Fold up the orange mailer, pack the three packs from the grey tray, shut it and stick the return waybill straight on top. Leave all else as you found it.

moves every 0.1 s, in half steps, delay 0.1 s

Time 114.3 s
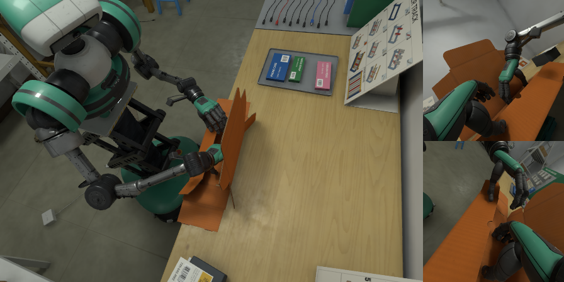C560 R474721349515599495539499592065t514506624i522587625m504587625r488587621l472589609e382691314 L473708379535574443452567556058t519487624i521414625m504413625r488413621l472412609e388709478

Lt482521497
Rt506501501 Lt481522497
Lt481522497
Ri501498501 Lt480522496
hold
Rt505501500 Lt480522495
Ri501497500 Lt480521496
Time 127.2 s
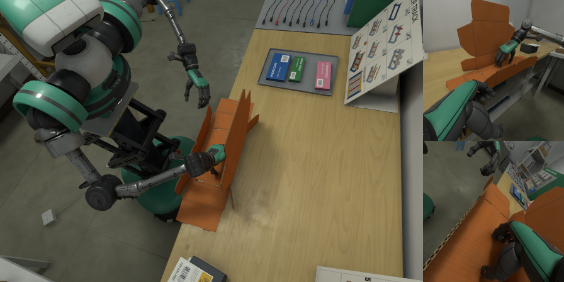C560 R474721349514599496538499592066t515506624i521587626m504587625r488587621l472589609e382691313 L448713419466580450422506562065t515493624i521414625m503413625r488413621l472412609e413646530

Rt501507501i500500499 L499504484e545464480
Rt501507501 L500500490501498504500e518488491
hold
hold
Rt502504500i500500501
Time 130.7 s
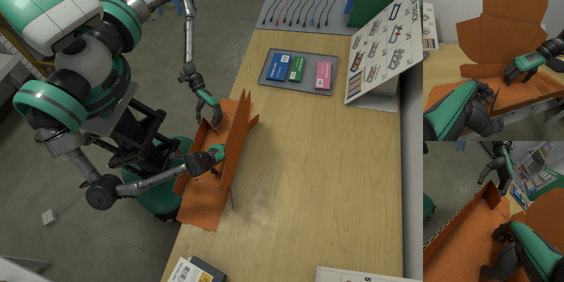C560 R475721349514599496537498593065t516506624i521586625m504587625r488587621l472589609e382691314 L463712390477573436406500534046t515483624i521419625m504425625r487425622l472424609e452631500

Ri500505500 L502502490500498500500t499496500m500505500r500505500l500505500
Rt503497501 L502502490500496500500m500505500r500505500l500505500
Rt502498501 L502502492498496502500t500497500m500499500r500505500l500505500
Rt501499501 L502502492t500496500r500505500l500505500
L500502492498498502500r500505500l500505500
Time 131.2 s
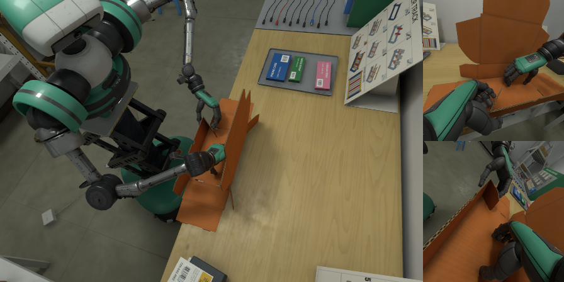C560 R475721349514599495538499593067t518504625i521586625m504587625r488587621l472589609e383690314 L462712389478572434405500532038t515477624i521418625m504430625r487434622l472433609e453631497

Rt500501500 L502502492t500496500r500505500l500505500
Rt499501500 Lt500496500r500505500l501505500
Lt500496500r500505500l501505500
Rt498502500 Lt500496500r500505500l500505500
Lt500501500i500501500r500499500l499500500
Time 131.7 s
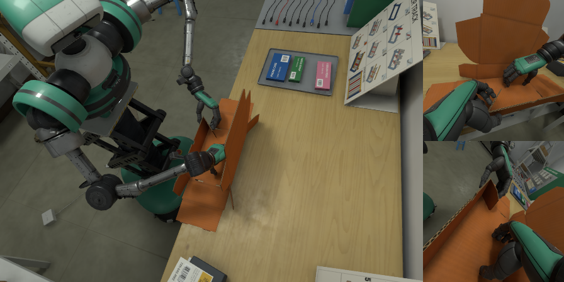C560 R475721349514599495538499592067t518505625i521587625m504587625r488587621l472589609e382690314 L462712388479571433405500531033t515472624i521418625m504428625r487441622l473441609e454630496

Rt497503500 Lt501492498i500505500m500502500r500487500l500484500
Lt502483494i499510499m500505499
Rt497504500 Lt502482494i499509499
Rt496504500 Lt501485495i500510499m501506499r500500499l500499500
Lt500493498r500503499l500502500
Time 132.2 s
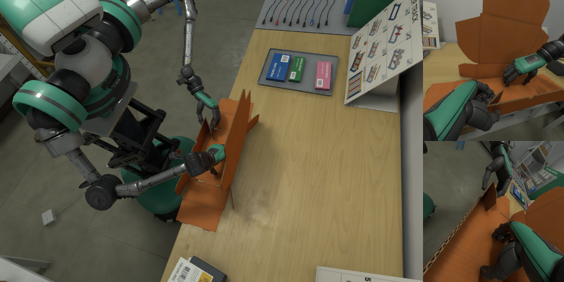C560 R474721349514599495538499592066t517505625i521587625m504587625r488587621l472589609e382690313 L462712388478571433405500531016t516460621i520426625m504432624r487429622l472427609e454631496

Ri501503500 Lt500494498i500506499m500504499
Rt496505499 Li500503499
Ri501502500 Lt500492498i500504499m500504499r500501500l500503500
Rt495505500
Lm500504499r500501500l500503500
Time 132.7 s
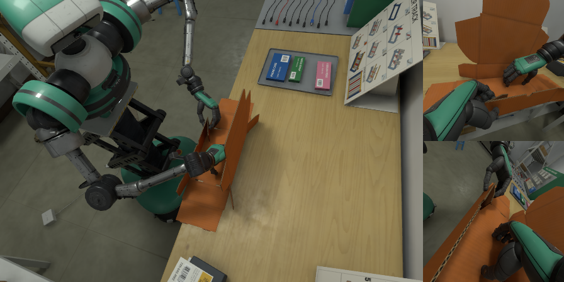C560 R474721349514599496538499592065t515507624i521587625m504587625r488587621l472589609e382691313 L462712387478571433405500531008t516457621i521432624m504436624r487432621l472430609e454631496

Lt500493498i500503500m500504499l500502500
Ri501501501 Lt500492497i500504499m500505498r500501500l500502500
Lt501490496i500505499r500502500
Rt498504500 Lt501488495i500505499m500505498
Lt501487494i500505499m500506498r500502500
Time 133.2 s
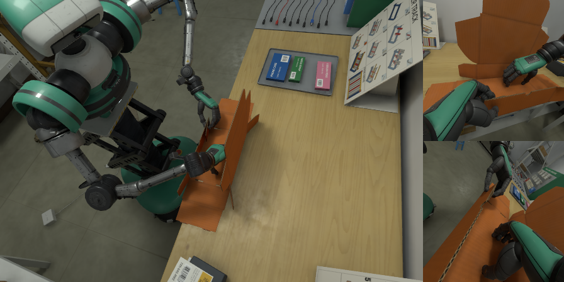C560 R474721349514599496538498592064t513508624i521587626m504587625r488587621l472589609e382691313 L462712387479571433405500531003t516455621i521435624m504439624r487434621l472433609e454631496

Ri501501500 Lt500493497i500503499l500502500
Rt500504500 L506502501t500495499i500502500m500504499
L519500506504504499500t500498500i500501500m500501500l501500500
L533500510509510498500t500500499i500499500m500499500r500499500l500498500
Rt501503500 L539500518509512498500t499500499i500498500m500498500r500497500l500497500
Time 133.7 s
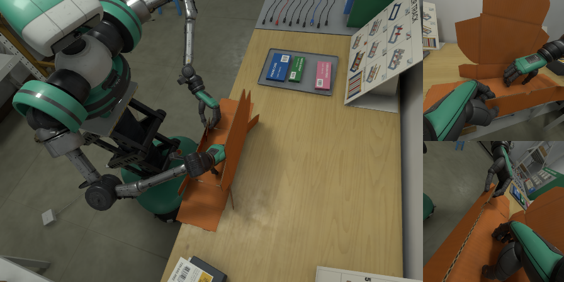C560 R475721349514599496539499592064t513508624i521588625m504587625r488587621l472589609e382691314 L464712389477573436406500534005t517457623i521435624m504439624r487436621l473434609e454628496

Rt501502501 L536502525506512499500t499499499i500497500m500497500r500496500l500497500
Ri501499500 L534502537506514499500t499497498i500497500m500496500r500496500l500496500
Rt501501501i502498500 L530502545507516497500t498503498i500494500m500494500r500494500l500494500
Rt502501501 L524504554505514497500t497517500i500487501m500488501r500489500l500490500
Ri502497501 L509506557504512499500t498526501i500482501m500484501r500486501l501489500
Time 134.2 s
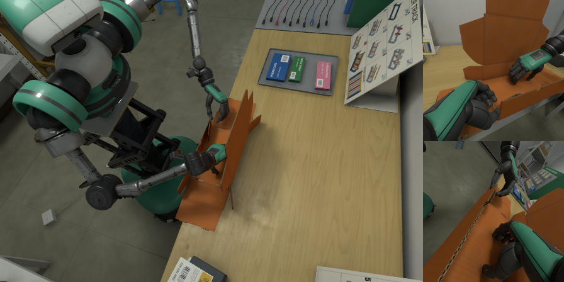C560 R475721349514599495539499592064t514508625i520588625m504587625r488587621l472589609e383690314 L471712398472577442411500545023t515466622i521426624m504430624r487427621l472426610e449625502

Rt502501500 L498506553504510499500t500526502i500481501m500482501r500484501l501487500
Rt502501500 L492502549505512497500i500489500m500489500r500490500l500492500
L498500581508528489500i500497500r500497500
Rt503500500i502497500 L506496617510546480500i500502500l500498500
L509492634511552476500i500503500
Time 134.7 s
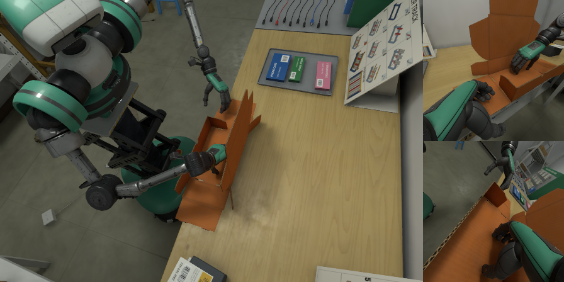C560 R475721349514599495539499592063t514509625i521588626m504587625r488587621l472589609e382691314 L470713415468581451418503558065t515492624i521409625m504414625r487412622l473413610e441624512

Ri502496500 L507494632512550478500i500504500
Rt503500500 L507494622514546478500
L506494617512542478500
Ri502496501 L506492607512536478500l500499500
L504490596512530480500
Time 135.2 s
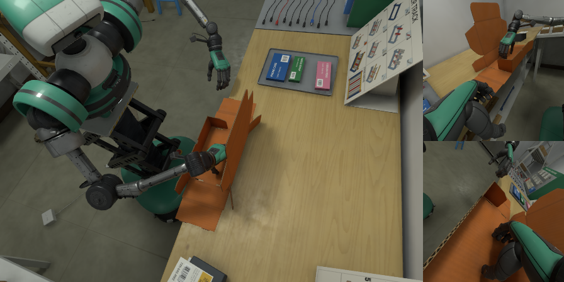C560 R475721349514599495539499592064t514508624i521587625m504587625r488587621l472589609e382691314 L471711449472592473450510586064t515493624i521414625m504413625r487413622l473411609e421624527

Rt504500501 L504492576510522482500
L503492556508514481500
L504492533507506483500
Ri502495500 L506492513505498485500
Rt504500500 L513492498503486484500
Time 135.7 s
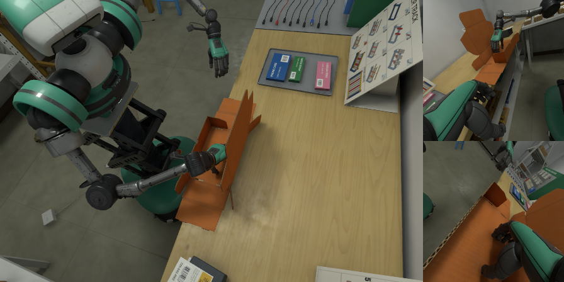C560 R475721349514599495539499592064t514508625i521587626m504587625r488587621l472589609e383691314 L472709462485597481461511591064t515493624i521414625m504413625r487413622l473412609e415616527

L518492491501476484500
L527490489499464484500
L534490484497454483500
L543490480495444483500
Ri501495501 L547492477495440483500
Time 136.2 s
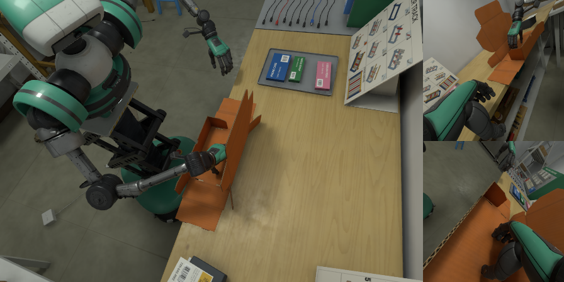C560 R475721349514599495539499592064t515507624i521587625m504587625r488587621l472589609e383691314 L480707460506597478436520574064t515492624i521414625m504413625r487413622l473412609e411613527

L552494471493436484500
L557492468493434484500
Ri501494500 L559492467491436484500
Rt505500500 L560492465492438486500
L561494461492444488500
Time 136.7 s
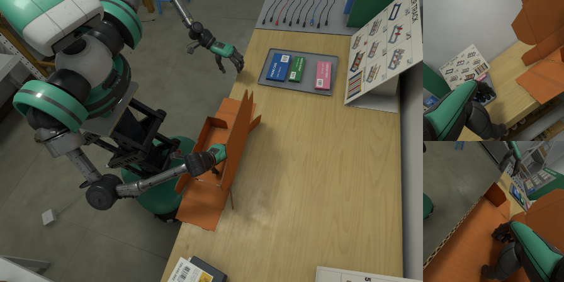C560 R475721349515599496538499592064t515507624i521587625m504587625r488587621l472589609e383691314 L494704453530594481410534529064t515493624i521414625m504413625r487413622l473412609e416625529

L561496461494452491500
Rt505500501 L559498460495462493500
L555498458495472493500
L550500453496486497500
L549504448495498503500
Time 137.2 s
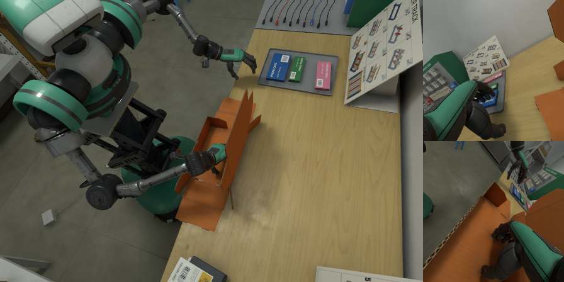C560 R475721350514599495538499592064t515507625i521586625m504587625r488587621l472589609e383691314 L507704445539591487408540500064t515493624i521414625m504413625r487413622l473412609e420658525

L551506437489512512500
L552510422482520519500
L554514409474528528500
Rt505501500 L554518400469534533500
L555520395466538536500
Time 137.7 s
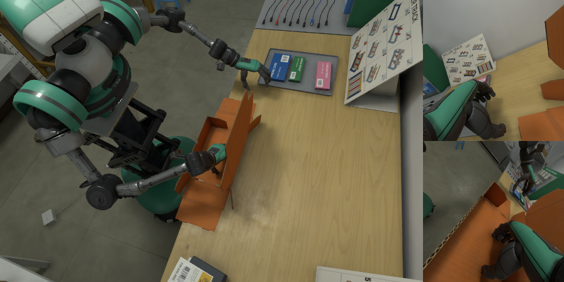C560 R475721349514599495538499592064t515507625i521586625m504587625r488587621l472589609e383690314 L519706426521593470404525509064t515493624i521414625m504413625r487413622l473412609e430674511

L552520392466538536500
Rt506501500 L547522393467534534500
L540522398470528529500
L526524409477522522500
Ri501493501 L516522420487514514500
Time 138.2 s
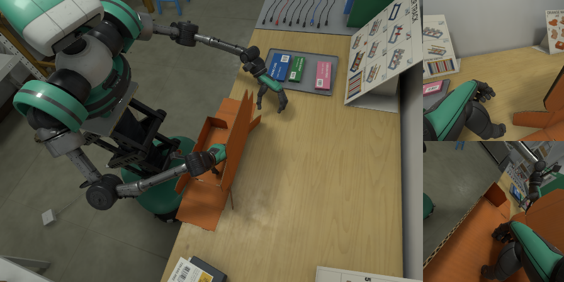C560 R475721349514599496538499592064t515507624i521587625m504587625r488587621l472589609e383691314 L528711397480581445407502536064t515493624i521414625m504413625r487413622l473412609e447678483

L500522435493506507500
L488520449
L486518469t501501500
L494508487
Rt506501501
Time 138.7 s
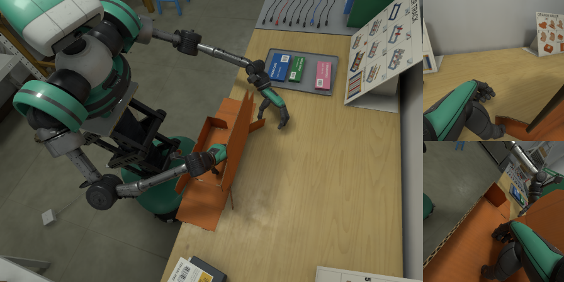C560 R475721349515599496538498592064t515507624i521586626m504587625r488587621l472589609e382691314 L527715387476579443408500539065t514493624i521414625m504413625r487413622l473412609e448679474

hold
Ri501494500
L503502507t501499501
L505502525
L514500543
Rt506501500 L529500548
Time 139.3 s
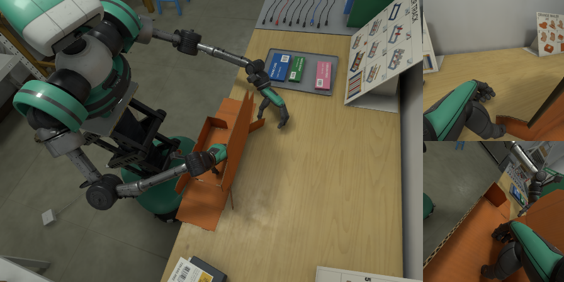C560 R475721349514599495538499592064t515507625i521586626m504587625r488587621l472589609e383690314 L527715388477579443408501539065t515493625i521414625m504413625r487413622l473412609e448680476

Ri501493499 L544502533
L558502503t500500499
L552502471
L528500448
Rt506502500 L503502442502500500500
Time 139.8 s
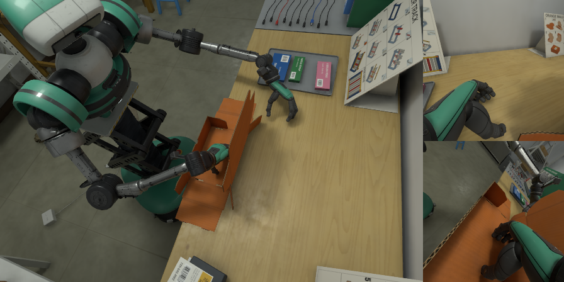C560 R475721349514599495538499592064t515507624i521586625m504587625r488587621l472589609e383690314 L538715392476578443408500539064t515493624i521414625m504413625r487413622l473412609e453675467

Ri501493501 L486500446
L476502457500502500500
Rt506502501 L462504464500504500500e493514517
L462504476
Ri500493501 L476502487
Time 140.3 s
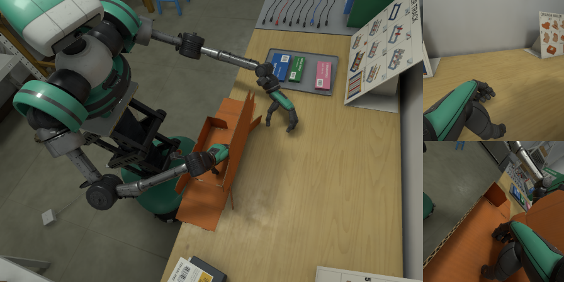C560 R475721349515599496538499592064t515507624i521587625m504587625r488587621l472589609e383691314 L533715382475579443408500540064t515493624i521414625m504413625r487413622l473412609e452676464

hold
hold
hold
L497502514
L489502535
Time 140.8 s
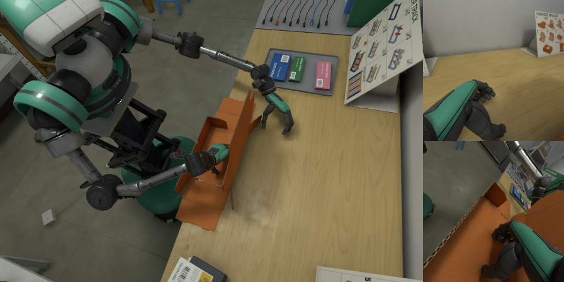C560 R475721349515599496538499593064t515507625i521586626m504587625r488587621l472589609e383691314 L530715380475579444409500541064t515493624i521414625m504413625r487413622l473412609e451677468

Ri501493500 L458502561495500503500
L423500571489500506500
Rt506502500 L408502553480500510500
L414500522473500513500
Ri501494500 L427500490468502516500
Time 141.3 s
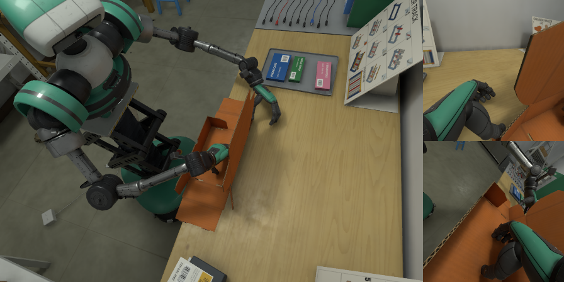C560 R475721350515599495538499592064t515507625i521586626m504587625r488587621l472589609e383691314 L517715393474574438408501540064t515493624i521414625m504413625r487413622l473412609e442683486

L441498470464502517500
L455498457462500519500t500502501
L469500451462496519500
L483502452466492516500t501501501
L494502458473490513500
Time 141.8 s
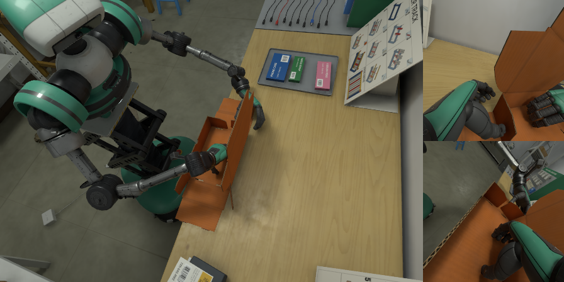C560 R475721349515599496538499592064t515507624i521586625m504587625r488587621l472589609e383691314 L503713385465548419408500540064t514493625i521414625m504413625r487413622l473412609e432691488

L503502466478490510500t502500500
L507502475482492507500
L505504485
Lt502499499
L503500496
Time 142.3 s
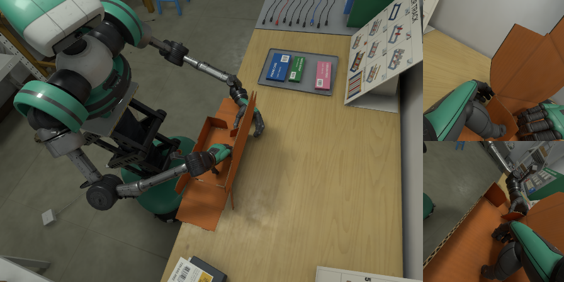C560 R475721349515599496538499592064t515507624i521586625m504587625r488587621l472589609e383691314 L502713378468530410406500534066t515494625i521414625m504413625r487413622l473412609e428697481

hold
Lt501498500
hold
Ri500494499
Rt507503500 L500500498
Lt500498501
Ri501494500 L501500496t500498501
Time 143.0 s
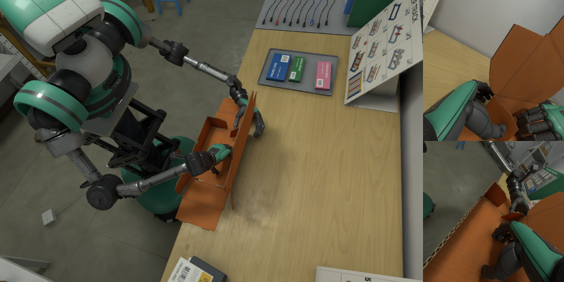C560 R475721349514599495538499592064t515507624i521586624m504587625r488587621l472589609e383691314 L502712378468530410406500534064t515493624i521414625m504413625r487413622l473412609e429697481

Ri501493501 L503500496
Rt507503501 Lt500498500
hold
Ri500493501 Lt500501500i500505500m500505501r500504500l500502500
L501502496498500502500t500502500
L499502494i500505500m500505500r500505500
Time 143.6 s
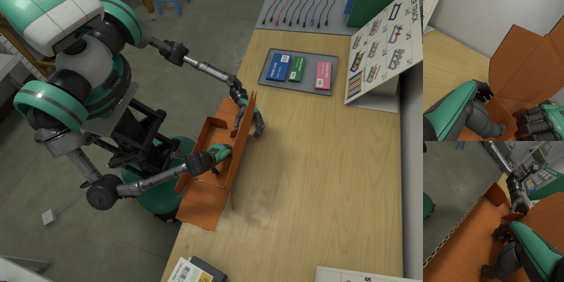C560 R475721349514599495538499592064t515507625i521586625m504587625r488587621l472589609e383691314 L502712377468530410406500534061t515493625i521417625m504416625r487415622l473414610e429697481

L498504491496500501500i500505500m500506500r500505500l499498499
L498502491496498501500t500501500i500505500m500505500r500505500l499497498
Li500505500m500505500r500505500
L499502494498500502500i500505500m500506500r500505500l499492498
L499504494498500502500i500505500m500506500r500506500
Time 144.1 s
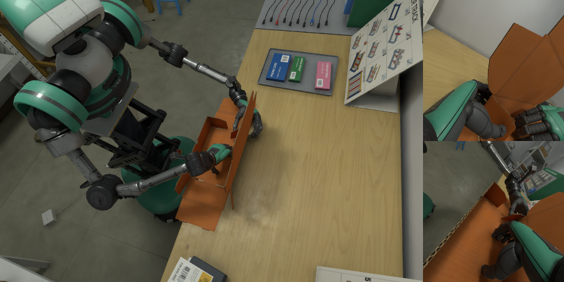C560 R475721349514599495538499593064t515507625i521586626m504587625r488587621l472589609e383691314 L502712376468527409406501533056t514494625i521424625m504423626r487422622l474417611e428698480

Ri501494500 L497504493497500504500i500505500m500506500r500506500
L499502494i500505500m500506500r500506500
L498502491496500501500i500505500m500506500r500506500
L500502492i500505500m500506500r500506500
L497504493496498501500t501500500i500505500m500506500r500506500
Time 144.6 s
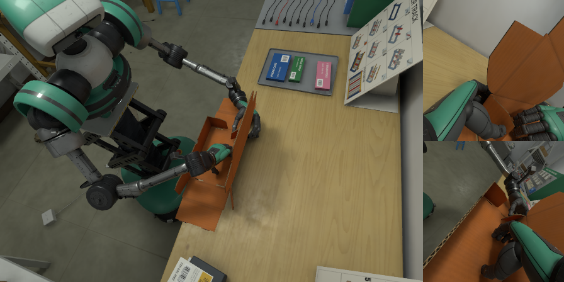C560 R475721349514599495538499592064t515507625i521586625m504587625r488587621l472589609e383691314 L501712375468523408406500533046t514495625i521432625m504434626r487432622l472410609e426699478

L499502494i500500499m500506500r500506500
L499502494498500502500t501489500i500504499m500502499r500505500
Lt502477498i500509497m501503497l500501500
Lt502470496i499514496m501506496
Lt501480497m500507497r501506498l500501500
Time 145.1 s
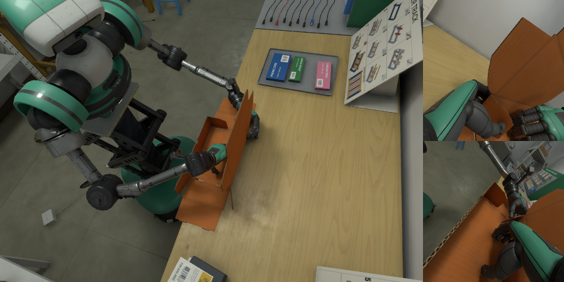C560 R475721349514599495538499592064t515507625i521586625m504587625r488587621l472589609e383691314 L501713374468522408406500533027t515481624i521439624m504439624r487439622l472411609e426700477

Rt506503500 Lt501484496i499517496m500515497l500502501
Ri500494501 Lt500489496i500515496m500514497
Lt500489497i500514497m501513497r500502499
Rt506502500 Lt501487496i499513496m501513496l500499500
Lt501485495i498513495m501514495
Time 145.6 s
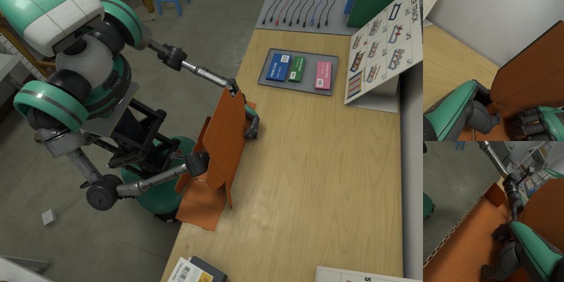C560 R475721349515599496538498593064t515508624i521586626m504587625r488587621l472589609e383691314 L501712374468522408405501533004t515469622i521451623m504449624r488445620l472413610e426700477

Lt501483495i498513495m502514495
L496502499t501486496i499511496m501511495
L488500510506500499500t500494498i499504498m499504497
Ri501495499 L481502523513502498500t500500499i500499499m500499499e501486545
L484502531517504495500t501501500i501498500m500498499r500499500e508476554
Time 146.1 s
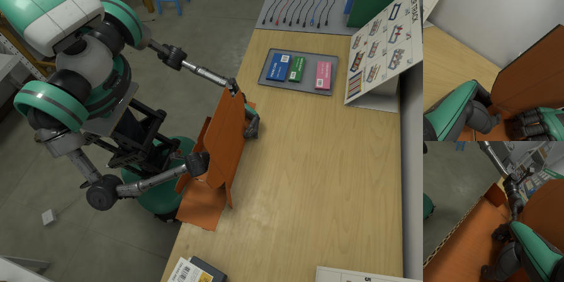C560 R475721350515599496537498593064t515507624i522586626m504587625r488587621l472589609e382691314 L500712375469524408405501532005t514470623i519451624m502449626r488445620l472412610e426699481

Ri499496500l500499500 L493504535522508494500t501503500i500500499m500500498r500498500l500498499e515472548
L503504539526510491500t500503500i500501498m501501498r500498500l500497499
Rl501500500 L510506541529512489500t500506501i500498499m501499498r500495499l500494498
Ri498497501l500501500 L520506545533510488500t500512501i500484499m502491497r501494499l499489495
L528506544535508488500t500516501i500481498m501478498r500487500l499486494
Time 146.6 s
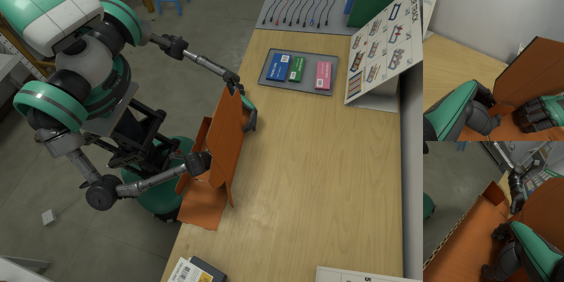C560 R475721350515599496537498593063t515508624i522585625m504587625r488587621l473588609e382691314 L499712383466541415407501538017t515474623i521443625m502441627r488439621l472410609e430693488

L538504536531504488500t500519501i501475498m502479498r500485501l501487493
Rt505502501i498497500 L540500524525500489500t500517501i501482501m501481500r500481501l501486492
Ri498498500 L536466515515496495500t500509500i500490501m501491500r500486501l500492495
Rt505501501i498498500 L530426512506492499500t500502500m500496501
Rt504500501 L525400507498480502500t500498500
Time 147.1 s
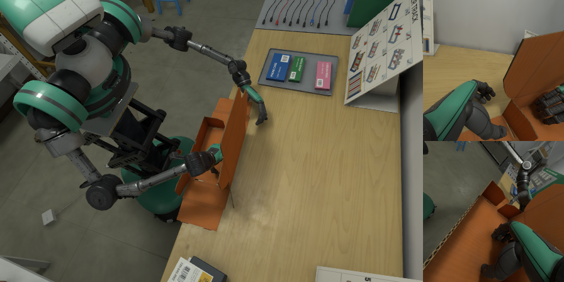C560 R475721350514599496537499593062t516509624i521585625m504587625r488587621l472589609e383691314 L506712392469562428408500540069t515498625i521413625m504414625r488416622l472392600e436685492

Ri499499500 L521400506493468503500t500497500l500501500
Rt503500500 L520416502489464502500t501496500l500502502
Ri499500500 L523438496489468502500l500503502
Rt503499500 L528464491493480503500t500498500l500502502
Rt502499500 L532482492l500503502
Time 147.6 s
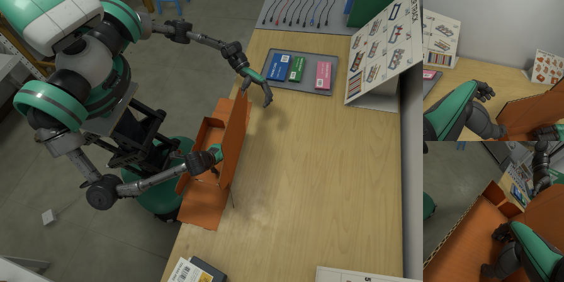C560 R475721350514599495538499593062t516509625i521585625m504587625r488587621l472589609e383691314 L513688393488557419401501515065t515494624i521413625m504414625r488414622l472394601e438681496

L533500521506506501500l500503502
Rt502498500i499500500 L524514554513518496500l500503501
L493520568510522482500l500503502e479476555
Ri499501500 L454526558500520467500l500503501
Rt501498501i500501501 L425532551494520456500l500503502
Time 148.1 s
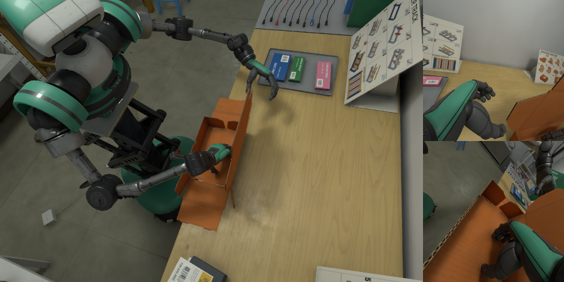C560 R475721350514599495538499593062t516509624i520585625m504587625r488587621l472589609e383691314 L517688401484562423403504523065t515493624i521413625m504414625r488413622l472399604e438677500

Rt501498500 L417534551492520449500l500503502
Rt500497500 L417538551492520449500l500504502
Ri500502500 L423540550493520452500
Ri501502500 L427542549493520452500l500503501
Rt500496500 L429546551492520449500l500503501
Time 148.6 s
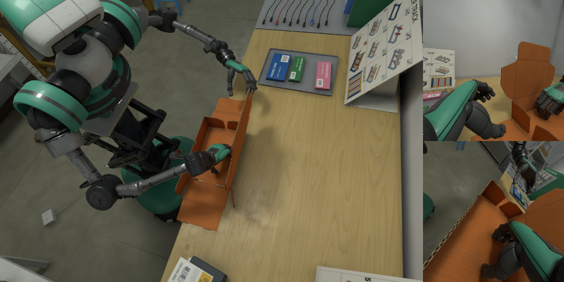C560 R475721350514599495538499592062t516509624i520585626m504587625r488587621l472589609e383691314 L497696414497562421418543537065t515493624i521413625m504414625r488413622l472405607e417678517

L430550554492520447500l500503501
Rt499496500 L434554554492520447500l500504502
Ri501503501 L443560550492522447500
Rt499495501 L455564544492522447500
L471570535492522447500
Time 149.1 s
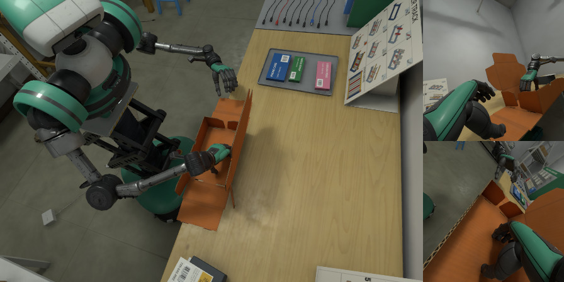C560 R475721349514599495538499592062t516509624i520585626m504587625r488587621l472589609e382691314 L479710428511555417457578545064t515493624i521413625m504414625r488413622l472410609e386699501

Rt498494500 L484574528492522449500
L507556495495520464500
Ri502504499 L530526453497514483500e559514471
L539494438501510496500
Ri502504500 L533470456504508501500
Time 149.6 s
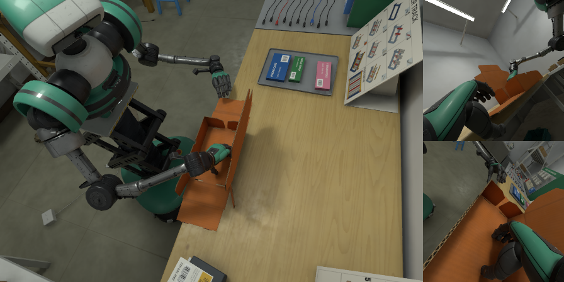C560 R475721349514599496538498592064t515506625i521585626m504587625r488587621l472589609e382691313 L478721429515546413489589545064t515493624i521413625m504414625r488413622l472411609e392704493

L523442474506508499500
Ri501504500 L516420479506508499500
Rt498497500 L514410472507510497500
Ri501505500 L513416464509514498500
L513426454509518498500e561480510
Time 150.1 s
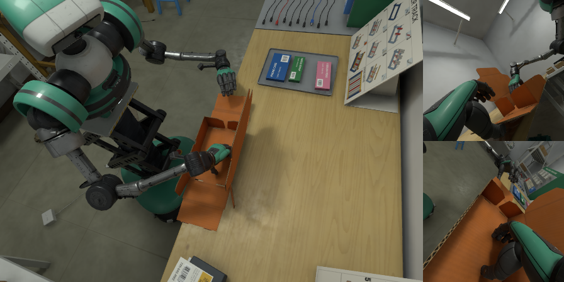C560 R475721349514599495539499592065t515506625i521586625m504587625r488587621l472589609e383691314 L483706421509550414493587550065t515494624i521413625m504414625r488413622l472411609e401702495

Rt498498499 L510432447507522497500t500498500
L510440439507524495500t500497500
Rt498498500 L509444432505526495500
L506454426505524495500t500497500
L503460423503522494500
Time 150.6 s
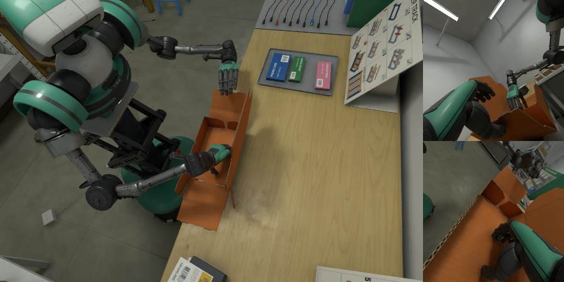C560 R475721349514599496539499592065t515507624i521586625m504587625r488587621l472589609e382691313 L485690408495556417506583556065t515494624i521413625m504414625r488413622l472411609e418698493

L498470418503520494500t499497500
L494476415501516496500
Rt498498500 L492488417500512498500t499497500
L490498425500506498500e521498463
Ri502505501 L490508435
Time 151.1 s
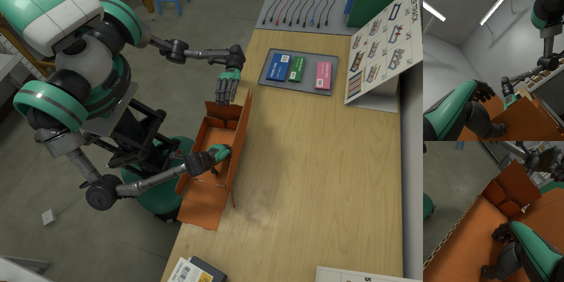C560 R475721349514599495539499592064t515507624i521586625m504587625r488587621l472589609e382691313 L483682389484558420519581555064t515492624i521413625m504414625r488413622l472411609e431695481

Rt498499500 L490518445
L491530451t499499500
L492542458
L494538470
Rt499500500 L499522485
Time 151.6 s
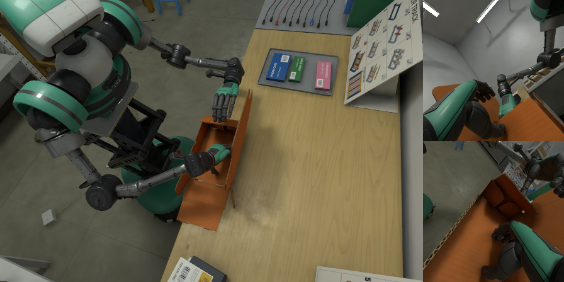C560 R475721349514599496539498592065t514506624i521586626m504587625r488587621l472589609e382691313 L480688375484559421520581556063t515492624i521413625m504414625r488413622l472411609e431697473

Ri502505499
Lt500501501
hold
Rt500501500 L505498505t501496500i500505500m500504500r500504500l500503500
L514482523t501491499i500511500m500510500r500509500l500508500
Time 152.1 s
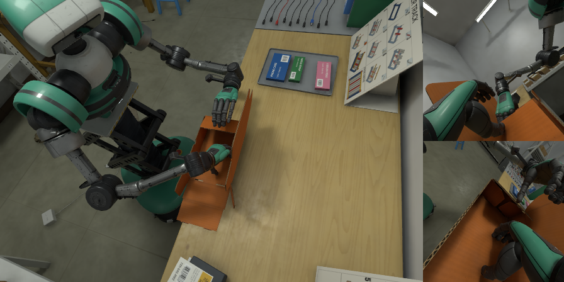C560 R475721349514599495539499592065t514506624i521587625m504587625r488587621l472589609e382691313 L479689374484558420520581555062t514490625i521413625m504414625r488413622l472411609e431698473

L521470547t501491500i500513501m500512500r500512500l500511500
L528474565t500490500i500512500m500512500r500512500l500510500
Ri501503501 L530490575t500498500i500501500m500501500r500506500
L530508575t501487497i500506499m500503499r500505500l500507500
Rt500501501 L531518573t502477494i500511498m500506498
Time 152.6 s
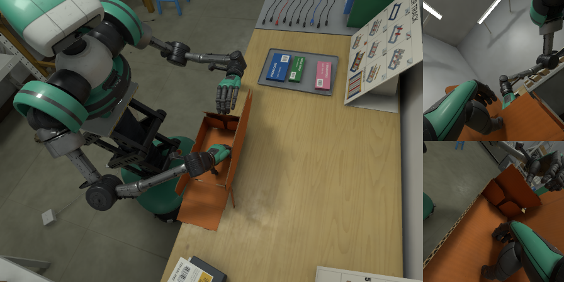C560 R475721349514599495539499592065t515507624i521587625m504587625r488587621l472589609e382691313 L484684386484558420520581555036t515479625i521428625m504427625r488428622l472425610e432696479

L532520576502500500500t502473492i500515497m501509498e501486535
Ri501503500 L535510582509500498500i500511497m501508499
Rt501501500 L539496595524500492500t498516505i500493502m500499502
L539486591531500490500
L527486558524500492500
